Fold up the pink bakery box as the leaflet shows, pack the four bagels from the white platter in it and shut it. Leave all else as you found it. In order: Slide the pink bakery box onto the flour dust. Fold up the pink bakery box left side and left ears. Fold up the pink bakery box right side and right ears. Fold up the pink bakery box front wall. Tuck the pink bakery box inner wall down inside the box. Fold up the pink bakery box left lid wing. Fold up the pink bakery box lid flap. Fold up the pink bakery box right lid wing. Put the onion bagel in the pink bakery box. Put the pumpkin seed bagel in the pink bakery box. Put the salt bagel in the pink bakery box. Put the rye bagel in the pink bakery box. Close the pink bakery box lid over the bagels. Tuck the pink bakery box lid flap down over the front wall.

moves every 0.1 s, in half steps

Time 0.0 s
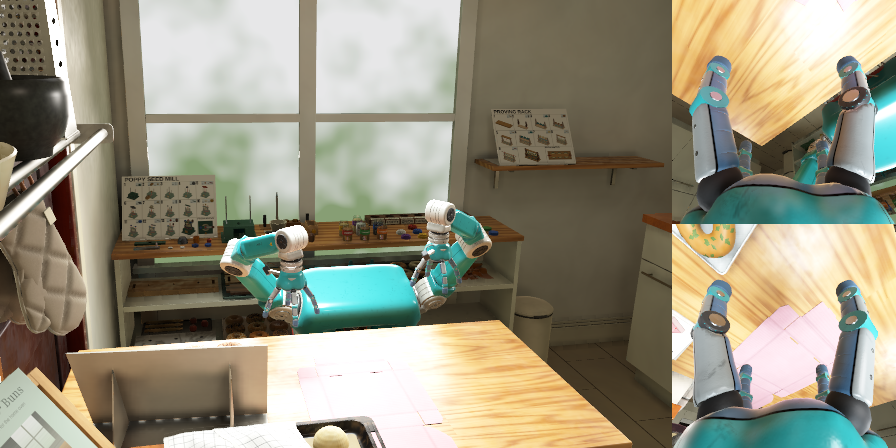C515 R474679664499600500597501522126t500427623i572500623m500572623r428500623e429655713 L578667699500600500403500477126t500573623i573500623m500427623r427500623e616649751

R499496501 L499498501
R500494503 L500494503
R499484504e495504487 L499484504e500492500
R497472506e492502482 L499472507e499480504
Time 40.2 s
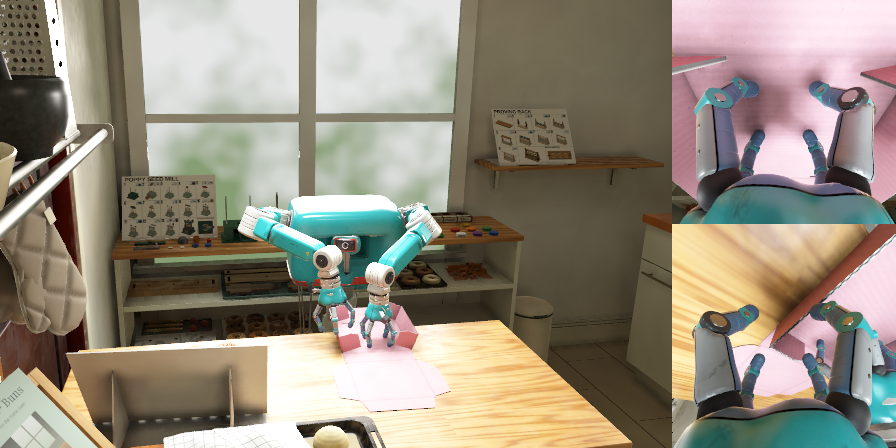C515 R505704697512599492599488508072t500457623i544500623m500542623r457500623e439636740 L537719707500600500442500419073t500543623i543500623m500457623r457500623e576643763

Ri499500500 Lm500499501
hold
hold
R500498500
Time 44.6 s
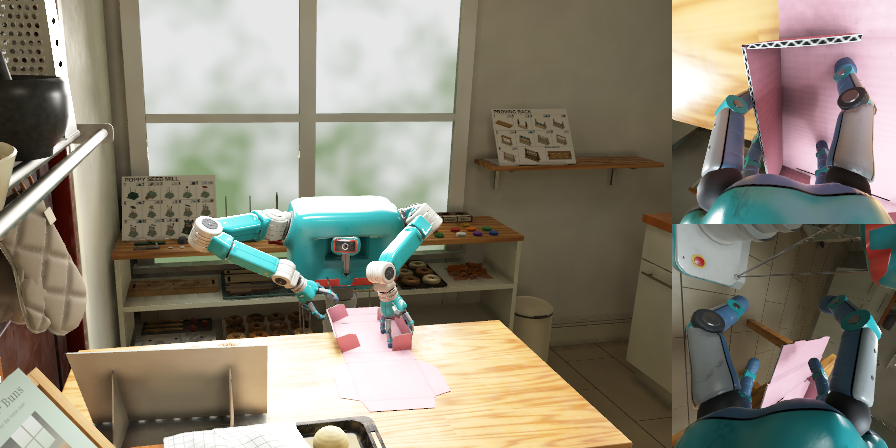C515 R493719776561568540579448467096t500445623i554500623m500555623r446500623e395650755 L556715713534594505445524420087t500571624i529500626m500471626r427500623e577637765

R523498505
R544498511
R554498514
R550496513
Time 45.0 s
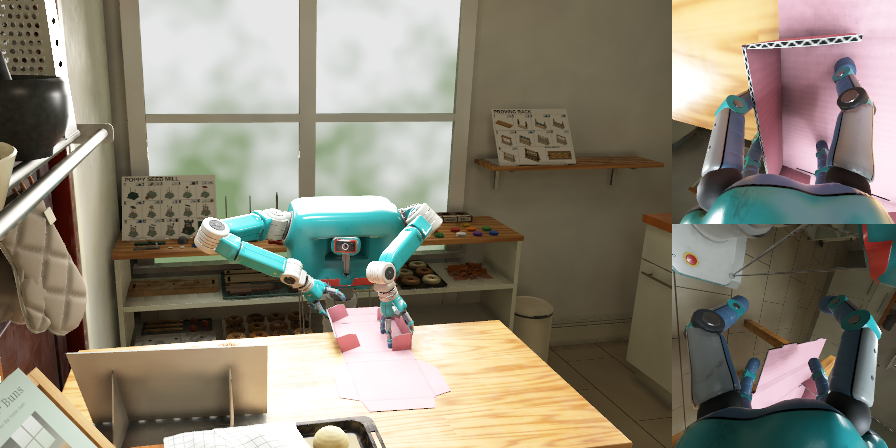C515 R500719778561568541579449468096t500445623i554500623m500555623r446500623e403650749 L556715713534594505445524420087t500571624i529500626m500471626r427500623e577638765

R530480509
R511462502499500499500
R504450496e495472509
R504444493r503500501e491470510 Le476512497
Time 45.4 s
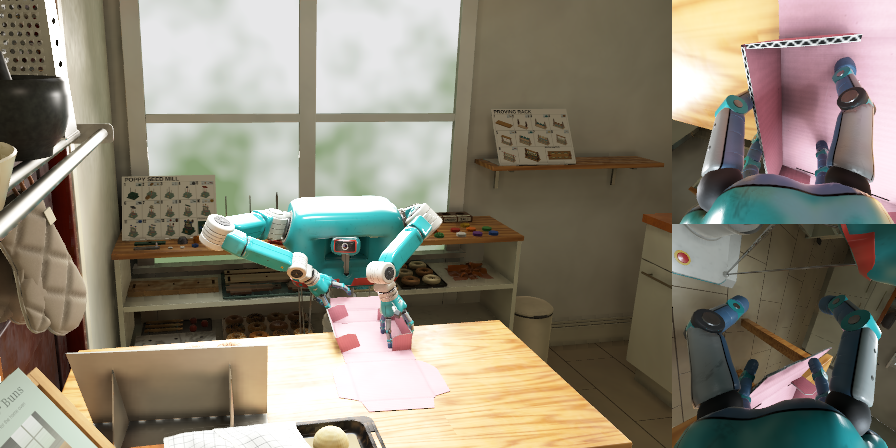C515 R504713779561568540579449467096t500445623i554500623m500555623r443500623e406645748 L556715713534594505445524420087t500571624i529500626m500471626r427500623e577637765

R506440484499502499500e489470512
R509440476499506499500r504500501e489466512
R514444467495514506500e508452510
R521446459489520515500r503500500e526430507
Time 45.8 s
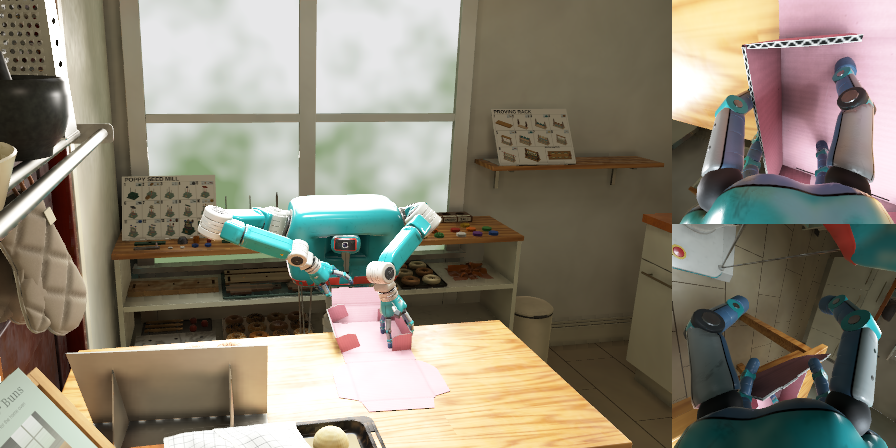C515 R506701775562570535578450462096t500445623i554500623m500555623r446500623e405637751 L556715713534594505445525420087t500571624i529500626m500471626r427500623e576637765

R523456454490520520500e537428504
R520468451491520519500
R504506457494518513500
R480540468496514507500r499500500
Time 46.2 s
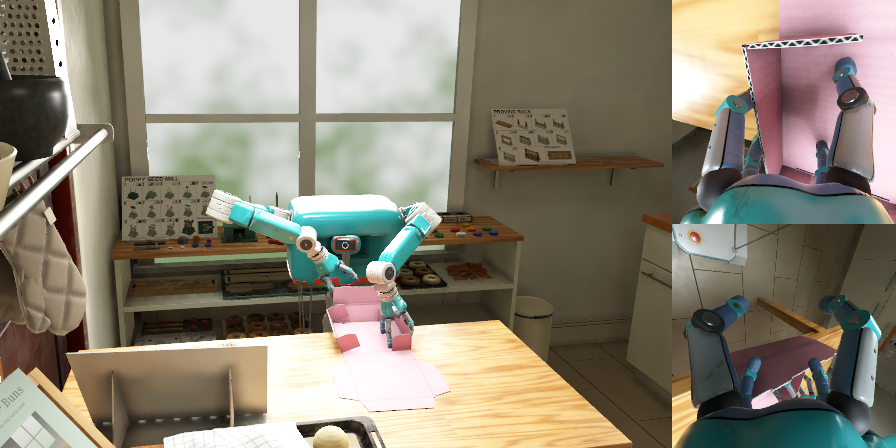C515 R509695766557579522578457455096t500445623i554500623m500555623r448500623e412625751 L556715713534594505445524420087t500571624i529500626m500471626r427500623e576637765

R455538470499508504500r498500500
R443516467r497500500
R454506464500498500500
R471504463501496499500
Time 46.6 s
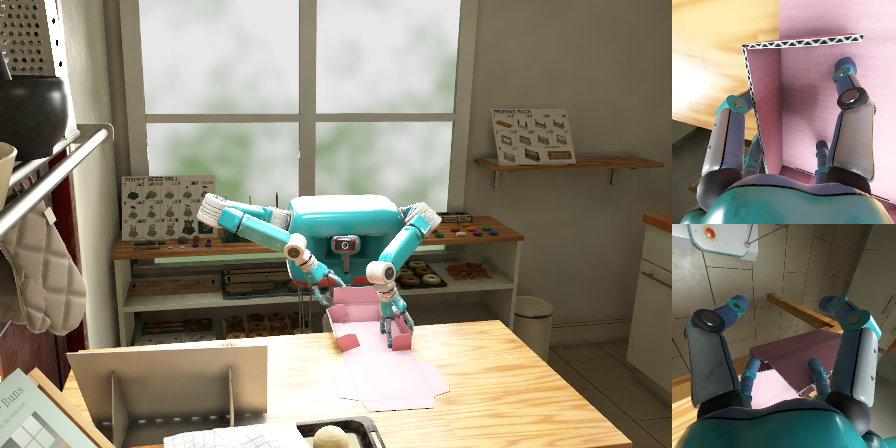C515 R499702759556581519577458452096t500445623i554500623m500555624r446500624e403630754 L556715713534594505445524420087t500572624i529500626m500471626r427500623e576637765

R480504463501496499500
R484502461501494496500
R498506466506484487500m500500499
R514508470512476478500
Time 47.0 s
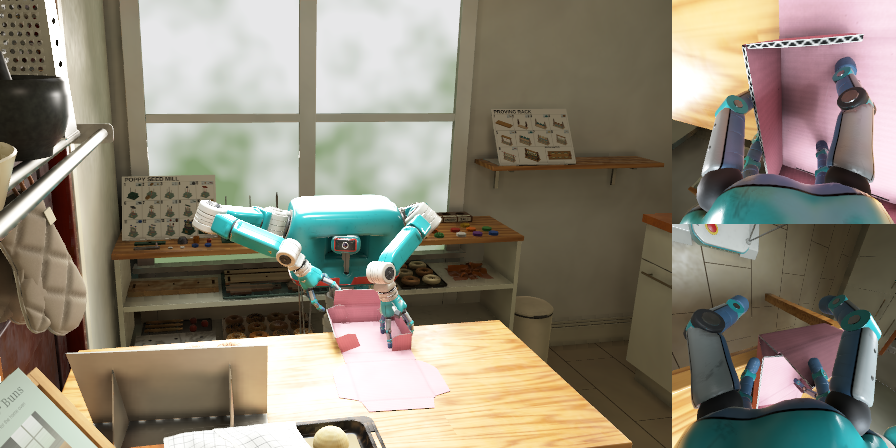C515 R496703752557579522578456455096t500445623i554500623m500555624r446500624e399637755 L556715713534594505445524420087t500572624i529500626m500471626r427500623e576637765

R529506477509484484500
R539502484503500494500e534508477
R537504483499516501500e530484484
R529508480497526506500m500503500e528472490
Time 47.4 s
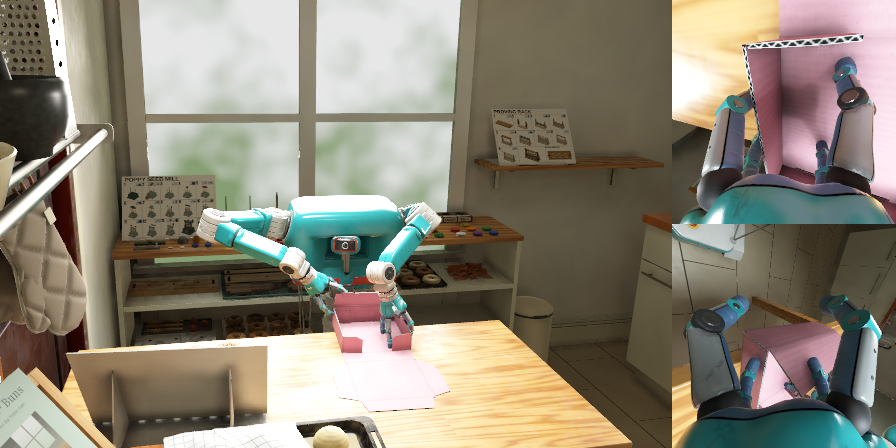C515 R503704748562573528576452456094t500445623i554500623m500552623r445500623e404641751 L556715713534594505445524420087t500572624i529500626m500471626r427500623e576637765

R525512482496530510500
R525516482495528512500m500505500
R522516482494516516500m500507500
R518518481495506520500m500507500r501500500
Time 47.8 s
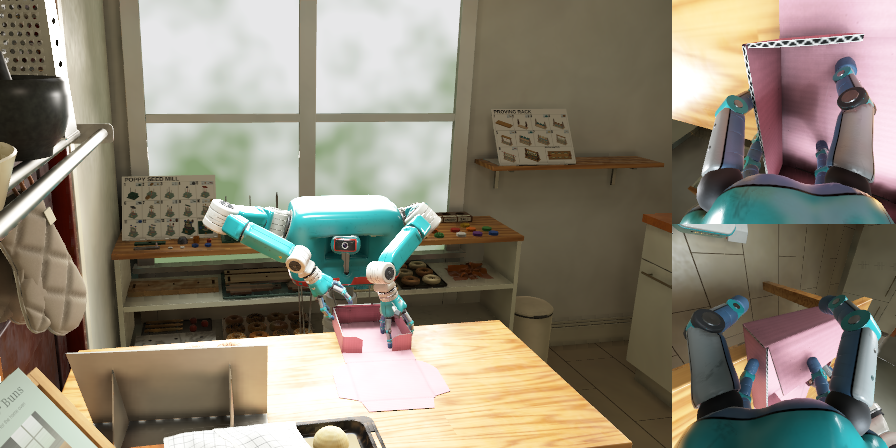C515 R506707745561578515571455445093t500445623i554500623m500552623r444500623e411632749 L556715713534594506445525420087t500572624i529500626m500471626r428500624e576637765

R518518484496502526500m500506500
R515518489496500529500r503500500
R511512494497498519500
hold
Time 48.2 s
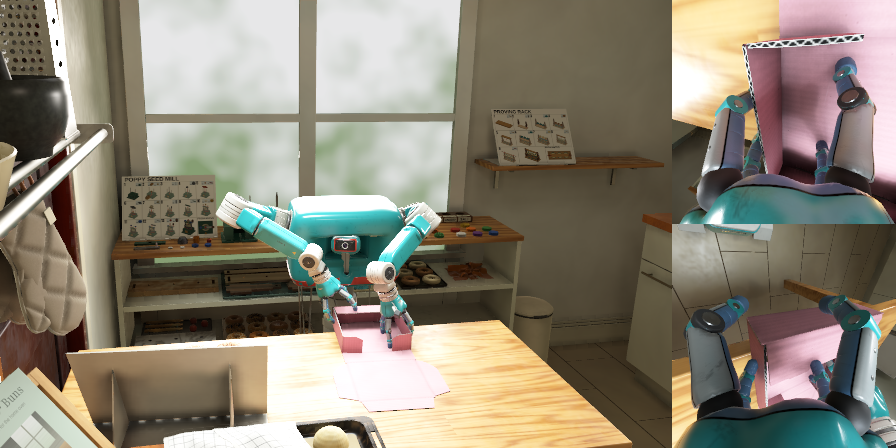C515 R508710742545589510577467446100t500445623i554500623m500559622r443500622e422627747 L556715713534594506445524420087t500572624i529500626m500471626r427500623e576637765

Rm500498501r504500501
Rm500497501
R504504498500498503500m500496502
R508508497496498516500m500495502r504500502 Lt500501500i499500500m500501500
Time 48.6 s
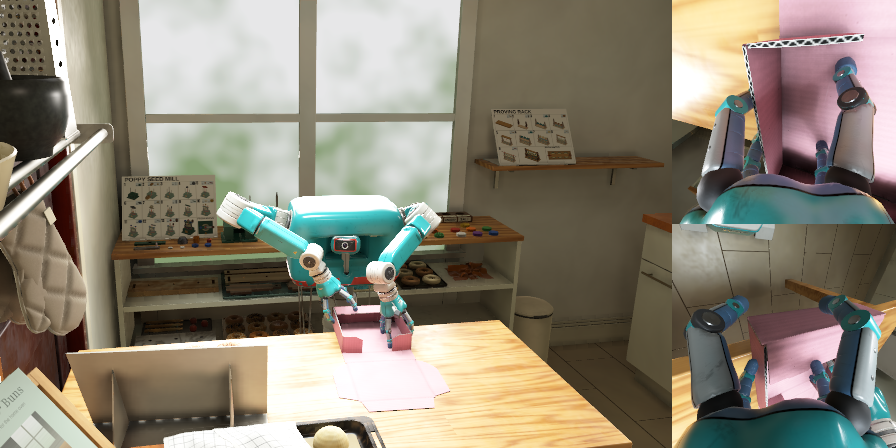C515 R508710742544589510577468446100t500445623i554500623m500559623r444500622e422626747 L556715713534594506445525420087t500572624i529500626m500471626r428500624e576637765

R511512497493498531500e573466497 Li501500500m500499500
R511502499490498550500m500495501r504500501e606448505 Li503500500m500497500
R510492501487500561500m500495501e630446515 Li504500500m500496500
R509482502485500570500m500495500 Li505500499m500495499
